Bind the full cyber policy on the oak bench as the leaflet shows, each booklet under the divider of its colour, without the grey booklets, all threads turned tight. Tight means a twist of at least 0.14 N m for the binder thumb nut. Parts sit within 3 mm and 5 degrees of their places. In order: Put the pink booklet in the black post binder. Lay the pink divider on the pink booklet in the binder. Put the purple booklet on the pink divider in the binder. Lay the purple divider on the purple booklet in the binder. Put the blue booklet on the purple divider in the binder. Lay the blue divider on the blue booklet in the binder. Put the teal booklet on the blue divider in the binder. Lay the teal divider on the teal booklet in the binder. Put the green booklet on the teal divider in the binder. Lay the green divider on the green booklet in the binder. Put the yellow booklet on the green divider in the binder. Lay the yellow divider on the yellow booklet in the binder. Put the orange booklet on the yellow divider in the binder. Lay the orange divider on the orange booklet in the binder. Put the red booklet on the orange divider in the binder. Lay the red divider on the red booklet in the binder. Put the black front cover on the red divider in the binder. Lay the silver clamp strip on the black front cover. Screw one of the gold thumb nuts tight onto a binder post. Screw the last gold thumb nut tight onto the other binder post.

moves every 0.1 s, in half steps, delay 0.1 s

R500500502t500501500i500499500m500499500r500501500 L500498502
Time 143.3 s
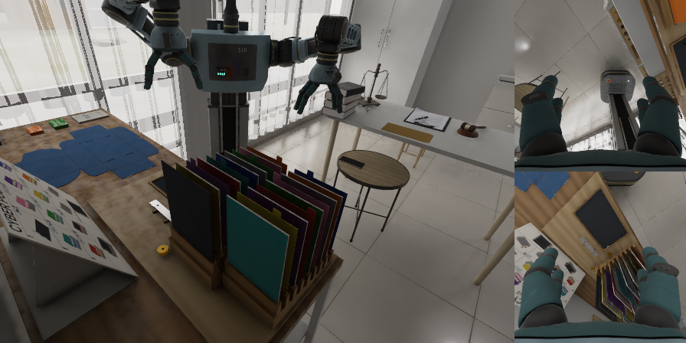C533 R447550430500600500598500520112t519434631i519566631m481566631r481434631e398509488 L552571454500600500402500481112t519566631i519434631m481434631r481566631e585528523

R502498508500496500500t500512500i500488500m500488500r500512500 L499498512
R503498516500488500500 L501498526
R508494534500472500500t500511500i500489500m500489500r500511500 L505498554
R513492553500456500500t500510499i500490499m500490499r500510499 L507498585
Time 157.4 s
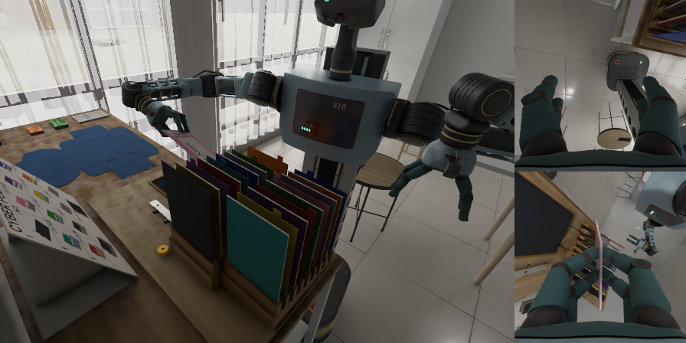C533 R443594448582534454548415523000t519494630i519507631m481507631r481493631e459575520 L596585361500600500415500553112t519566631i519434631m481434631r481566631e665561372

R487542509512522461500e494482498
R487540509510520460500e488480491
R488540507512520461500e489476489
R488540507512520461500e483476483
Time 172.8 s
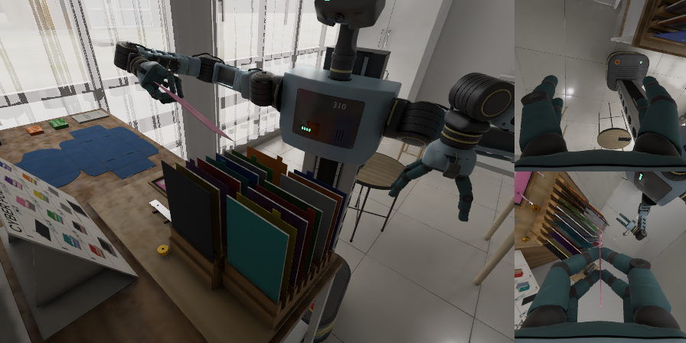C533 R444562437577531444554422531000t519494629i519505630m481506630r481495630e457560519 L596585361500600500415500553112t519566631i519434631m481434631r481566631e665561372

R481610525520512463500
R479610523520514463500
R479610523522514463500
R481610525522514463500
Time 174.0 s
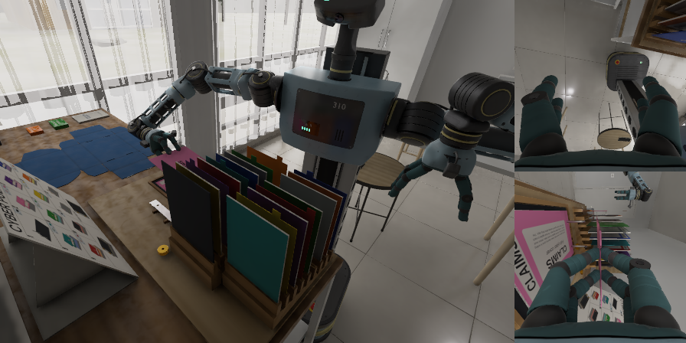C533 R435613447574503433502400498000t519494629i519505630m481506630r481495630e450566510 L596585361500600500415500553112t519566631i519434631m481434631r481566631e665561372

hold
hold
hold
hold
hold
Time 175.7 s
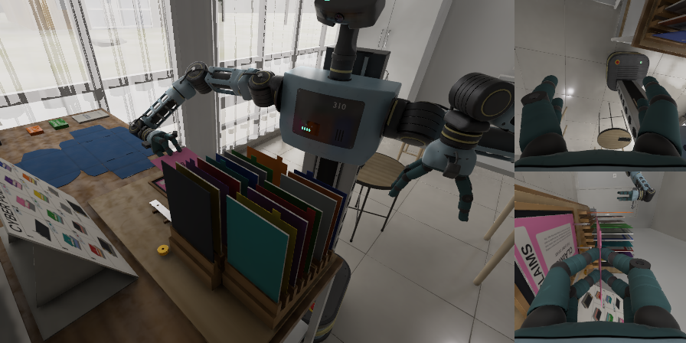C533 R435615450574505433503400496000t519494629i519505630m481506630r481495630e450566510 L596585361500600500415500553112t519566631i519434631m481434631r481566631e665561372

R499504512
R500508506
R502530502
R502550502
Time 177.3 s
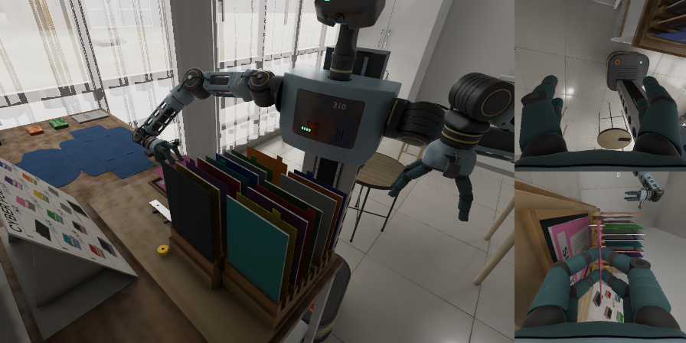C533 R434627453574507433504400494000t519494629i519505630m481506630r481495630e448571505 L596585361500600500415500553112t519566631i519434631m481434631r481566631e665561372

R502512500506500506500
R502506500504500506500
hold
hold
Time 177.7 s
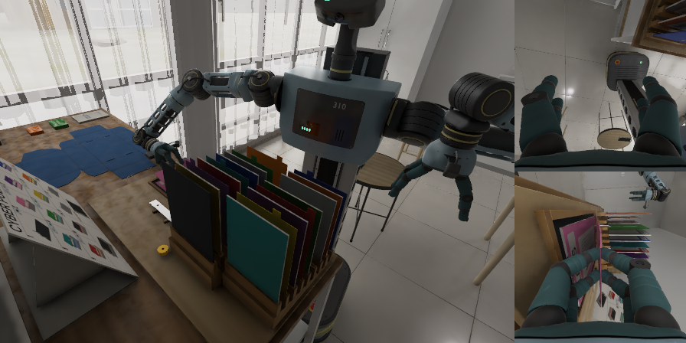C533 R434629453574511433507401492000t519495629i519505630m481506630r481495630e448571504 L596585361500600500415500553112t519566631i519434631m481434631r481566631e665561372

R502500500500500500500
hold
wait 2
Rt500514493i500475484m500474483r500526483
Rt500505498i500491496m500490496r500510496
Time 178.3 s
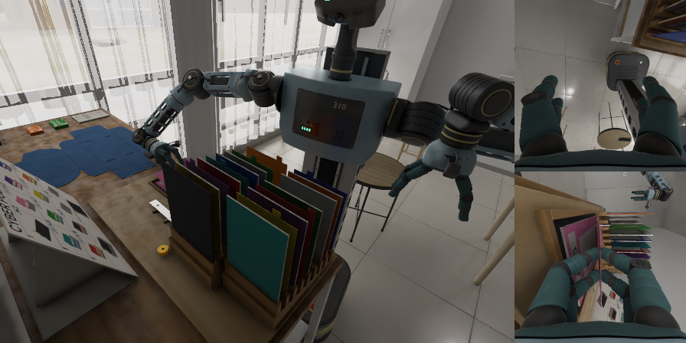C533 R434629453573512433508401491000t519494629i519505630m481506630r481495630e448571505 L596585361500600500415500553112t519566631i519434631m481434631r481566631e665561372

Rt500499500i500501500m500501500r500499500
Rt500497500i500503500m500503500r500497500
hold
hold
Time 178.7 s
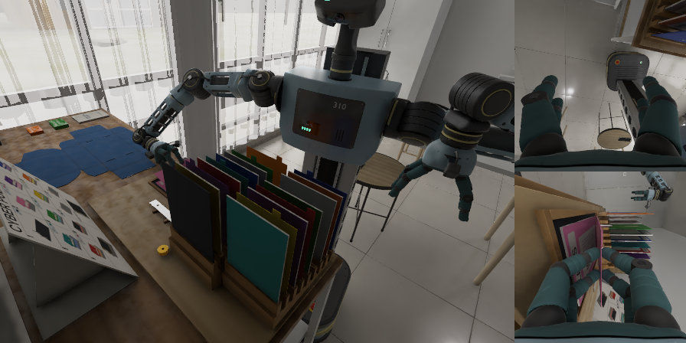C533 R434629453573512433508401491000t519493629i519509631m481509631r481493631e448571505 L596585361500600500415500553112t519566631i519434631m481434631r481566631e665561372

hold
Rt500498500r500498500
Rt500497500
R502504500502500504500
R504504500508500508500
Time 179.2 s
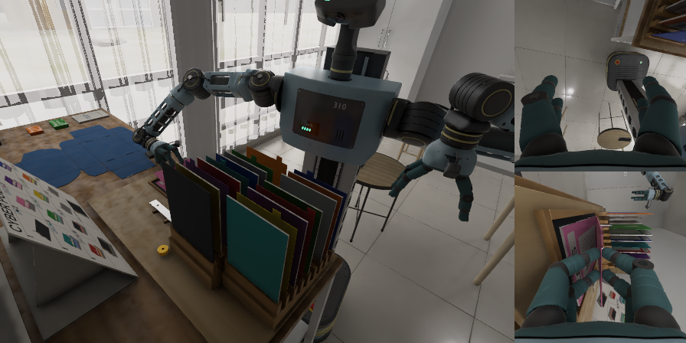C533 R434629453573512433508401491000t519493629i519509631m481510631r481493630e448571505 L596585361500600500415500553112t519566631i519434631m481434631r481566631e665561372

R504504498515500517500t500496501r500498500
R506504498521498525500
R506504498526498533500r500498501
R504502498530500536500e529468548 Le502500500
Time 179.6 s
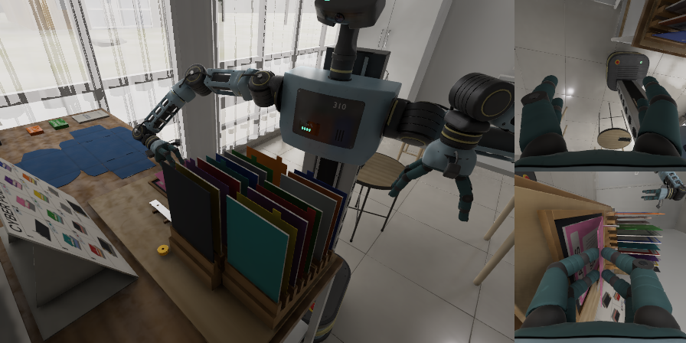C533 R435630452572524435517403483002t519491629i519509630m481509631r481491630e450567509 L596585361500600500415500553112t519566631i519434631m481434631r481566631e665561372

R502502500530500536500t500499501r500501500
R498500504526500531500t500502500r500501500
R485500517519500523500t500503500
R470496528511500515500
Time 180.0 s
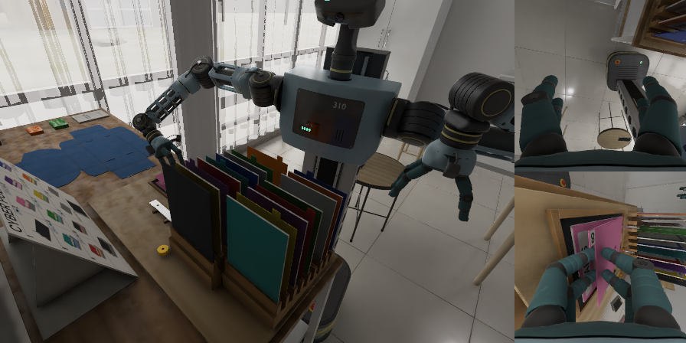C533 R435632452565550442537413466003t519489630i519509630m481509631r481490631e455562516 L596585361500600500415500553112t519566631i519434631m481434631r481566631e665561372

R464488534506498508500
R466472528502496506500
R486448503499488510500t500499500i500501500m500501500r500499500
R507426474499480516500t500498501i500502500m500502500r500498500
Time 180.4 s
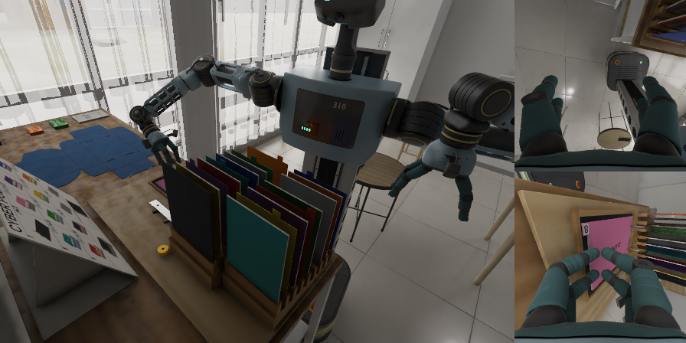C533 R429630457561557446543418462001t519492630i519509630m481509631r481491631e455561517 L596585361500600500415500553112t519566631i519434631m481434631r481566631e665561372

R529414443499470526500t500497501
R540410424498462532500r500498500
R545410414498458536500t500498501i500502501
R547410412496456536500
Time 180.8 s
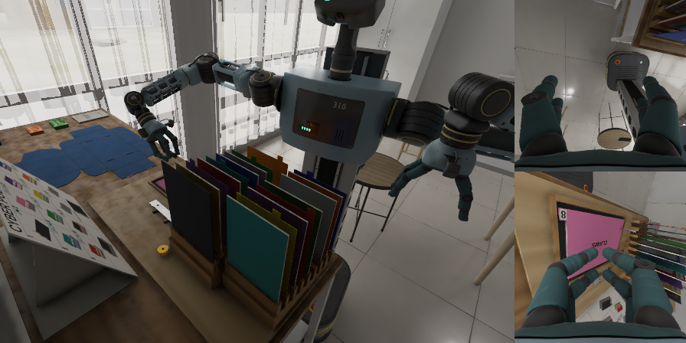C533 R432616450560566455560425471005t519489630i519511630m481511631r481489631e457559519 L596585361500600500415500553112t519566631i519434631m481434631r481566631e665561372

R549412413496456536500m500501500
R549412413496456534500
R551412413496456534500
R551412413496456536500
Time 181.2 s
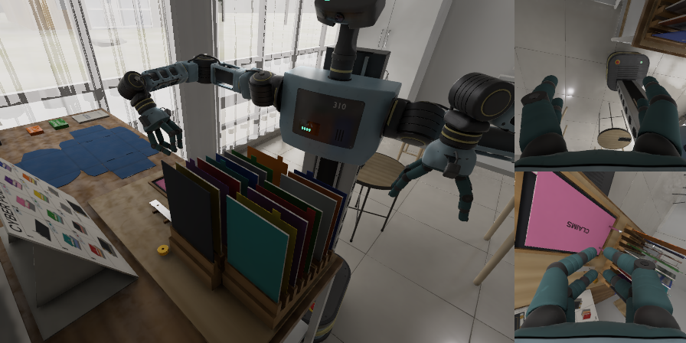C533 R440601435554579470580441490008t519488631i519512631m481512631r481488631e453560514 L596585361500600500415500553112t519566631i519434631m481434631r481566631e665561372

R551412413496456536500
R549412413496456536500e454506387 Le500500500
R551414413498456536500e461494372
R551414413498456536500e471480364
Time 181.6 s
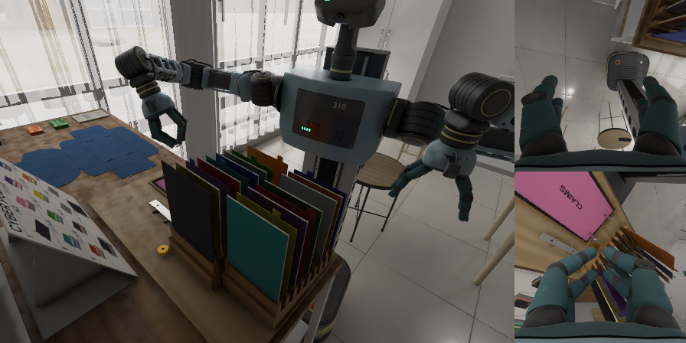C533 R448586419542589482591460515008t519488631i519512631m481512631r481488631e445563498 L596585361500600500415500553112t519566631i519434631m481434631r481566631e665561372

R553414413498456536500e485462365
R555416413496456534500e499444374
R561426411496460532500e514422387
R571440408496464530500e525414399
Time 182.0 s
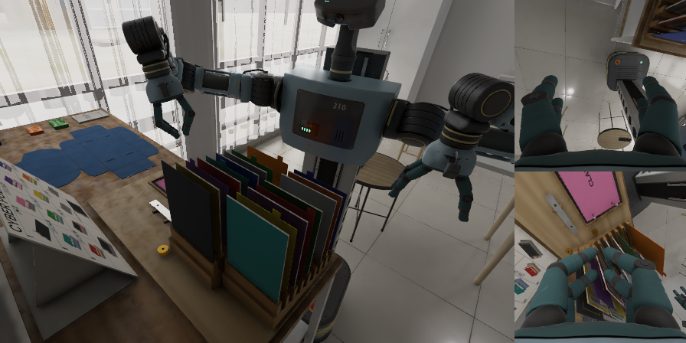C533 R456571403525596491590480540008t519488631i519512631m481512631r481488631e441557474 L596586361500600500415500553112t519566631i519434631m481434631r481566631e665561372

R585464404497470526500e537412408
R598484399497476522500e545426404
R606500398497480518500e554444399
R610506396497480516500
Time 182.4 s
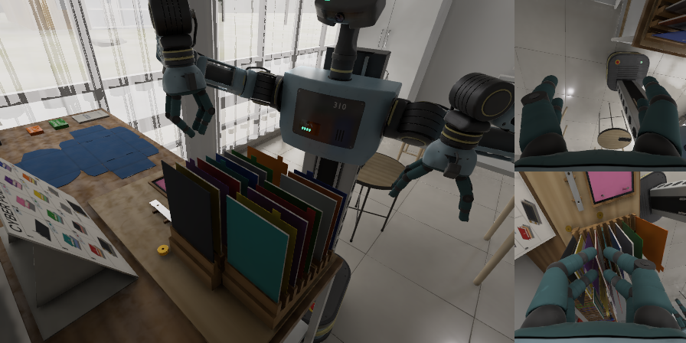C533 R469563386510599494582495557008t519488631i519512631m481512631r481488631e447542456 L596585361500600500415500553112t519566631i519434631m481434631r481566631e665561372

R612506396497480516500
R614506396497480514500
R612508396497482514500
R610512400495482514500
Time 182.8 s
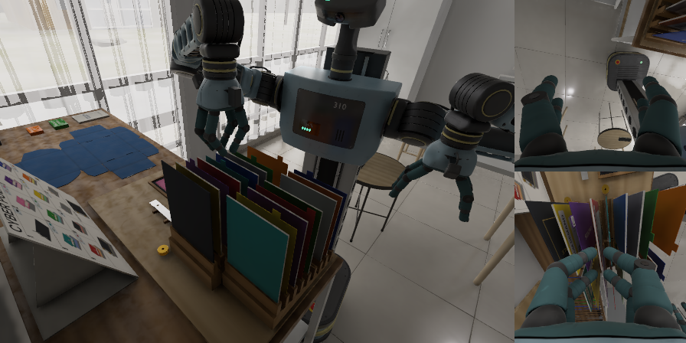C533 R488564367501600494574503567008t519488631i519512631m481512631r481488631e460536436 L596585361500600500415500553112t519566631i519434631m481434631r481566631e665561372

R595526411495486512500
R578542428496490508500
R553556451496494504500
R530558472
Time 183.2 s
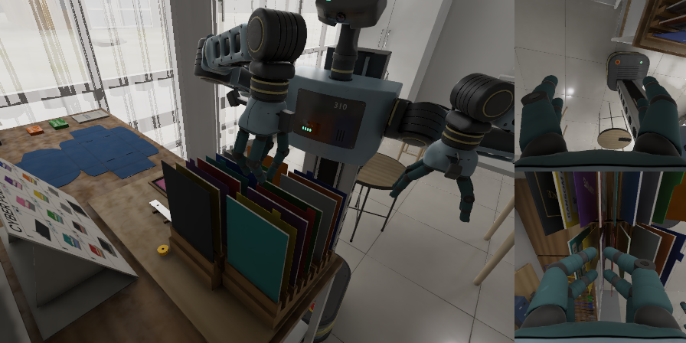C533 R506567351494600494568509573008t519488631i519512631m481512631r481488631e478535421 L597586361500600500415500553112t519566631i519434631m481434631r481566631e665561372

R513554489
R502544498
R500532502
R500520502
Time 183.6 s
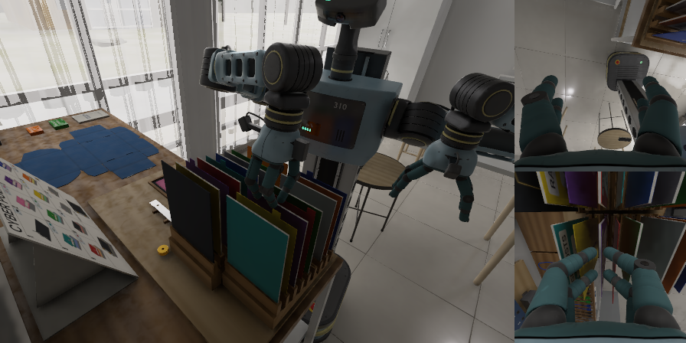C533 R510577347493599492566511574008t519488631i519512631m481512631r481488631e480538418 L596585361500600500415500553112t519566631i519434631m481434631r481566631e665561372

R500510502500500500500
hold
R498500504
hold
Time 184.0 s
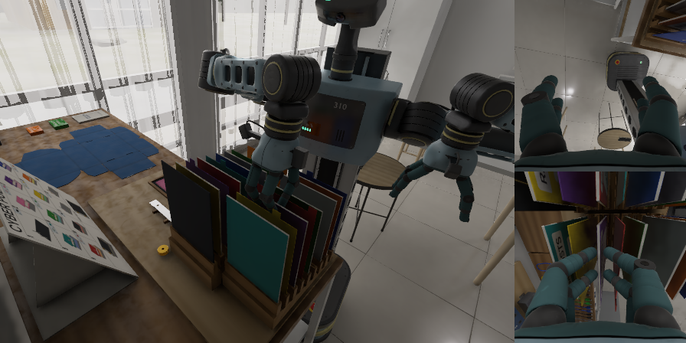C533 R510579346493599492566511574008t519488631i519512631m481512631r481488631e479540418 L596586361500600500415500553112t519566631i519434631m481434631r481566631e665561372

hold
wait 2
R498500504
R496500506
hold
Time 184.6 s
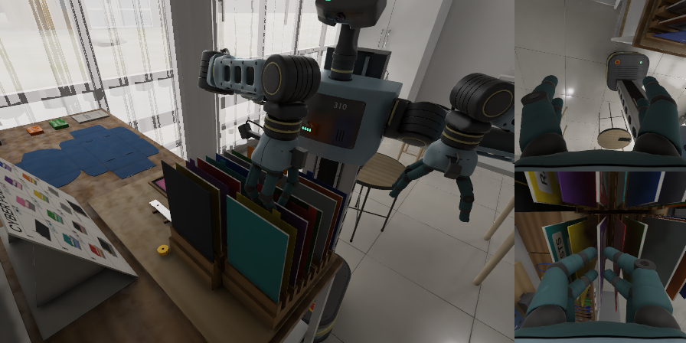C533 R510579347493599492566511574008t519488631i519512631m481512631r481488631e479540418 L596586361500600500415500553112t519566631i519434631m481434631r481566631e665561372

hold
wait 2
Rt500505500i500494500m500496501r500504501
hold
Rt500505500
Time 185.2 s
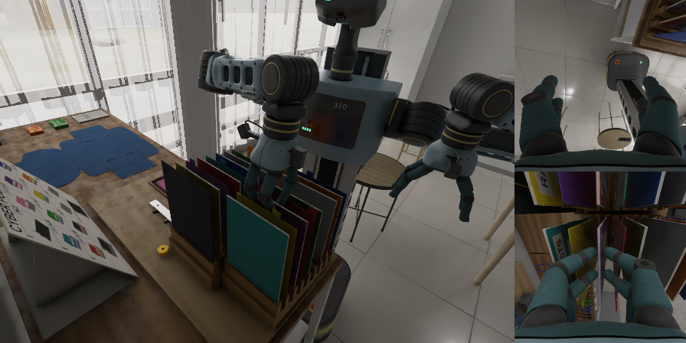C533 R510579347493599492566510574006t519489631i519512631m481512631r481489631e478540418 L596586361500600500415500553112t519566631i519434631m481434631r481566631e665561372

Rt500501500i500499500m500494500r500506500
Rt500506497i500490496m500491496r500509496
Rt500515492i500477487m500478488r500522488
Rt500523486i500466476m500467477r500532477
Rt500524485i500464473m500466474r500534474
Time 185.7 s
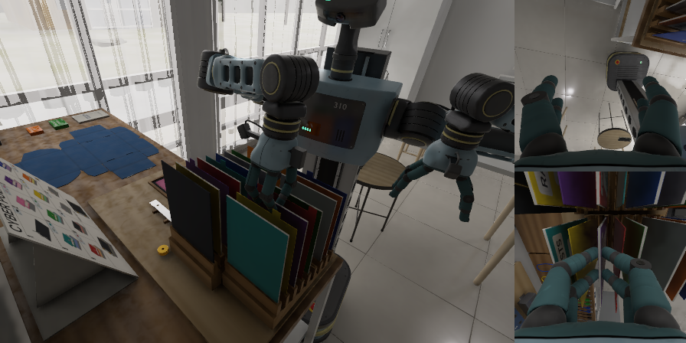C533 R510580347493599492566510574000t519493631i519508632m481508632r481493632e478540418 L596586361500600500415500553112t519566631i519434631m481434631r481566631e665561372

R500492502i500465475m500467475r500533475
R500482502500500498500t500523486
R500464502502500496500i500466475
R498444504504500494500
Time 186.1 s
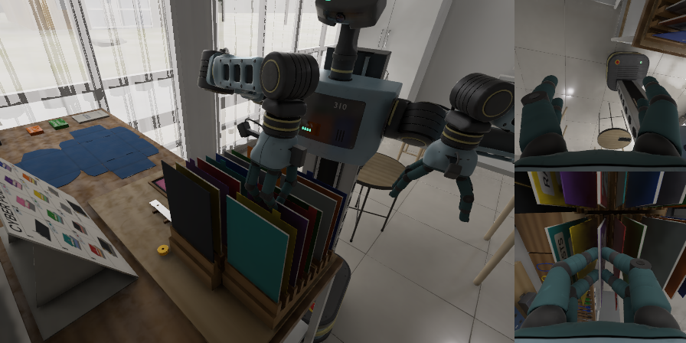C533 R510578347494600493566510574000t519493630i519507631m481507631r481493631e479539418 L596586361500600500415500553112t519566631i519434631m481434631r481566631e665561372

R494422508502500492500
R489406513497500486500
R481392521487500479500
R470384528477500473500
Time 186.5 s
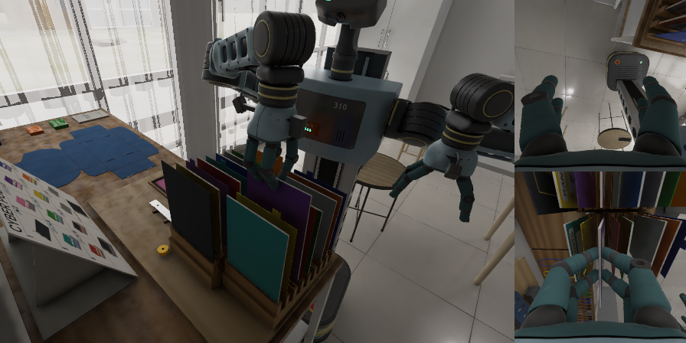C533 R509564348500600493567505574000t519494630i519507631m481507631r481494631e482535418 L597586361500600500415500553112t519566631i519434631m481434631r481566631e665561372

R458384538474500469500
R447388549472500466500
R439394557470500466500
R435398563470500466500
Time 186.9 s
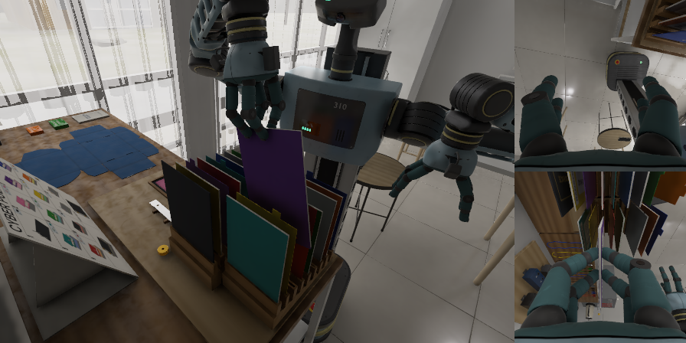C533 R502544354518596477568505573000t519494630i519507631m481507631r481494631e472530427 L596585361500600500415500553112t519566631i519434631m481434631r481566631e665561372

R430406566472500464500
R428414568474500465500
R424436574478504465500
R419464584488508465500
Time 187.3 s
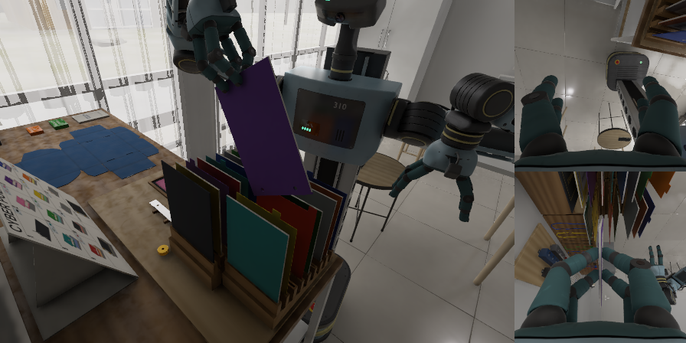C533 R490528365537584461569503572000t519494630i519507631m481507631r481494631e459531441 L596585361500600500415500553112t519566631i519434631m481434631r481566631e665561372

R415494592496512464500
R413514597504514462500
R413526599508516460500
R412530601510516460500
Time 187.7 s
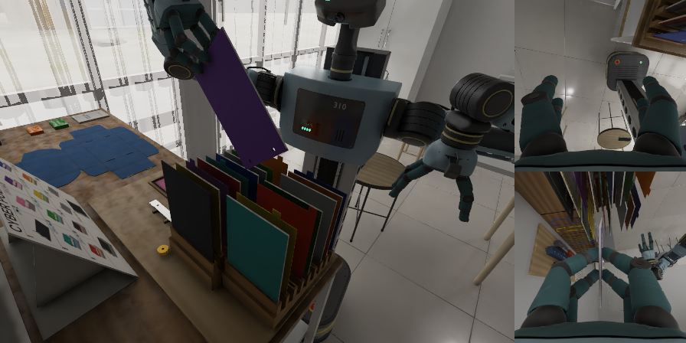C533 R476526380551573455574490567000t519494630i519507631m481507631r481494631e448540456 L596585361500600500415500553112t519566631i519434631m481434631r481566631e665561372

R414530602508516462500e472552605
R414532604508514462500
R414530604508514462500
R414532602510514462500
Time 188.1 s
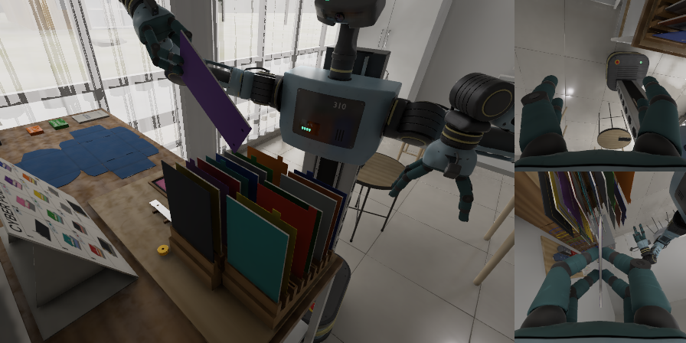C533 R461531398562562452575470558000t519494630i519507631m481507631r481494631e442549475 L596585361500600500415500553112t519566631i519434631m481434631r481566631e665561372

R414532600510516462500t500522487
R416534600510516462500
R425542592510516460500
R439558583512514461500
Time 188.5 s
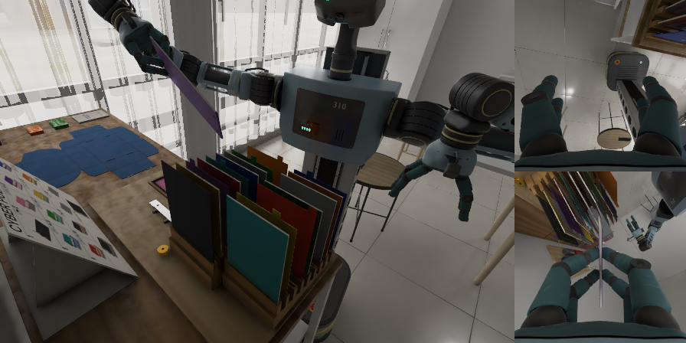C533 R446536415570549448572451549000t519494630i519507631m481507631r481494631e443556490 L596585361500600500415500553112t519566631i519434631m481434631r481566631e665561372

R458578568516514461500
R475596555518512461500
R488608543518512461500
R492614540518512461500
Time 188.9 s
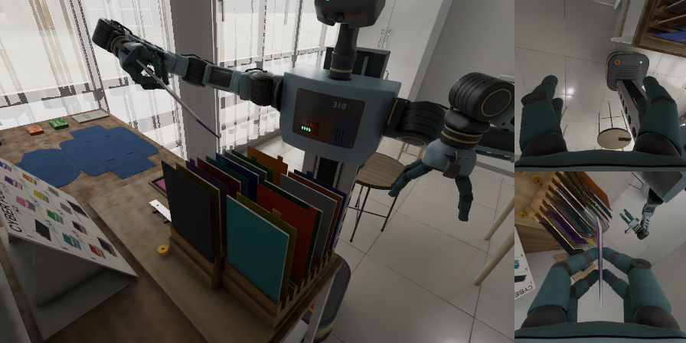C533 R439550427575536445561431538000t519494630i519507631m481507631r481494631e447560504 L596585361500600500415500553112t519566631i519434631m481434631r481566631e665561372

R494614540518512461500
R494614542520512459500e522504537
R494614540520512459500t500521488m500466475e515508525
R494614540518512461500
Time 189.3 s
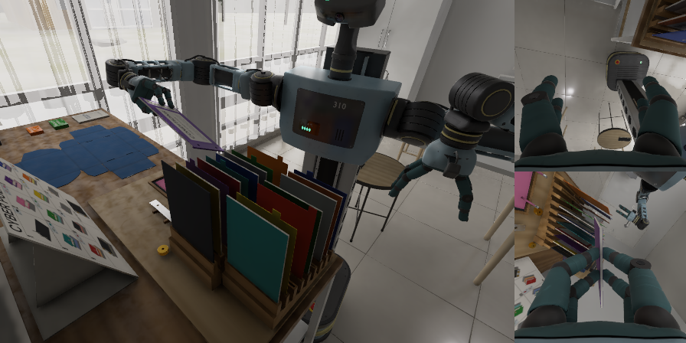C533 R437570434579522442543414526000t519494630i519507631m481507631r481494630e453561513 L596585361500600500415500553112t519566631i519434631m481434631r481566631e665561372

R494614540518512461500
R494614540518510461500
R496614540520510461500
R496614540520512463500
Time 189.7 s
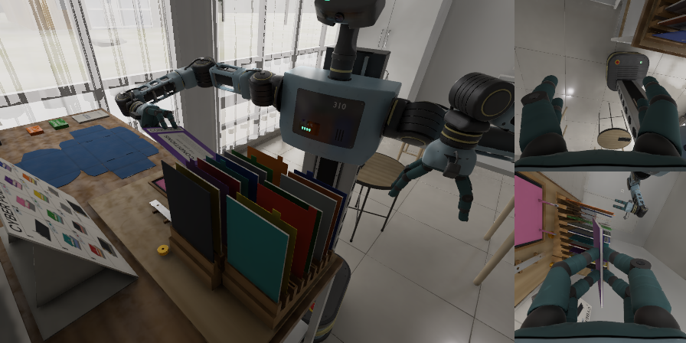C533 R436590440578509438522403513000t519494630i519507631m481507631r481494630e454562515 L596585361500600500415500553112t519566631i519434631m481434631r481566631e665561372

R496608538518512467500
R498596530513510473500
R501574520509506480500i500465474m500466474
R501548510
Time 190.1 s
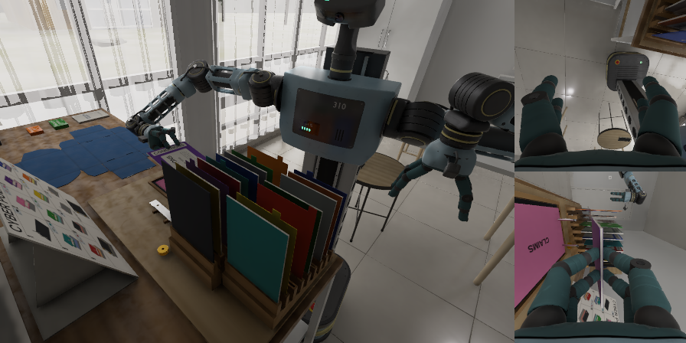C533 R435609446575499434502400503000t519494630i519507631m481507631r481494630e451565511 L596585361500600500415500553112t519566631i519434631m481434631r481566631e665561372

R502526506502500496500
hold
hold
hold
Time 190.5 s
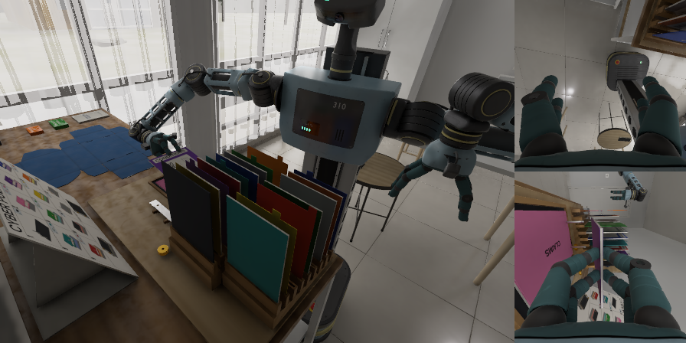C533 R435614447574498433499400501000t519494630i519507631m481507631r481494630e449568508 L596585361500600500415500553112t519566631i519434631m481434631r481566631e665561372

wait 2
R504498498
hold
R504496498
hold
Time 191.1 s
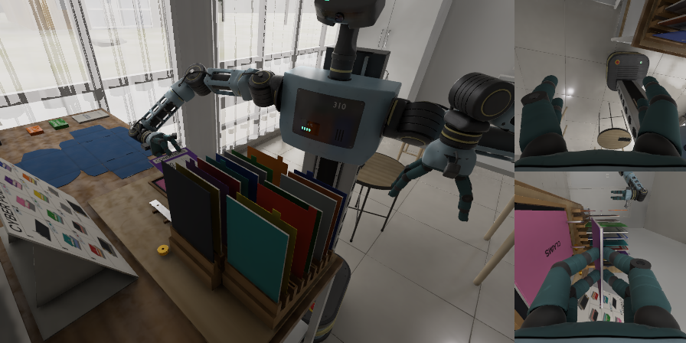C533 R435614447574498433499400501000t519494630i519507631m481507631r481494630e449568508 L596585361500600500415500553112t519566631i519434631m481434631r481566631e665561372

hold
hold
R502502506
R501506514
R499510524
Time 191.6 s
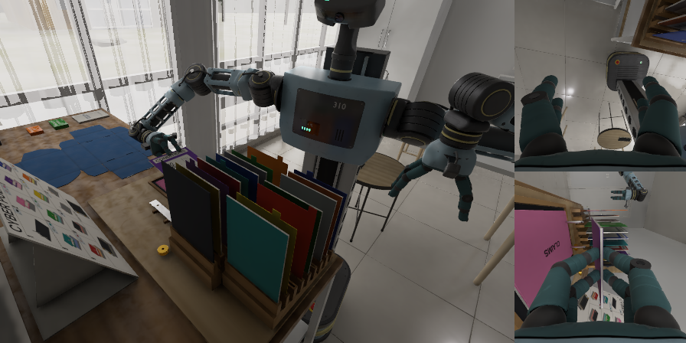C533 R435614447574498433499400501000t519494630i519507631m481507631r481494630e449568508 L596585361500600500415500553112t519566631i519434631m481434631r481566631e665561372

R498514530
R498514528500498500500
R501510522
R501506514
